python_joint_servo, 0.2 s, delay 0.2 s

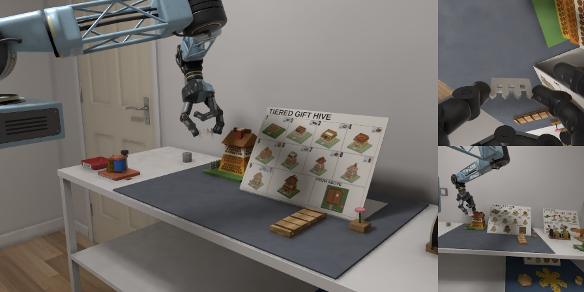R joints 31 77 74 89 98 -99 -92, 756 20 199, -15 -38 -91, 85 -52 8, 48, tips 0 -36 176, 30 56 178, 0 35 179, -30 -25 119. Torso joints 661. Camera -246 -942 443, 73 65 -22, 67 -75 -2
arm.servo_j([0.535, 1.346, 1.299, 1.548, 1.707, -1.722, -1.614])
arm.gripper.move(0.048)
arm.move_thumb(0.000, -0.036, 0.176)
arm.move_index(0.030, 0.056, 0.178)
arm.move_middle(0.000, 0.035, 0.179)
arm.move_ring(-0.030, -0.025, 0.119)
torso.move(0.661)

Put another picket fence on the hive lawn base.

arm.servo_j([0.336, 1.373, 1.255, 1.268, 1.611, -1.742, -1.911])
arm.gripper.move(0.034)
arm.move_thumb(0.000, -0.033, 0.175)
arm.move_index(0.030, 0.057, 0.178)
arm.move_middle(0.000, 0.029, 0.178)
arm.move_ring(-0.030, -0.025, 0.120)
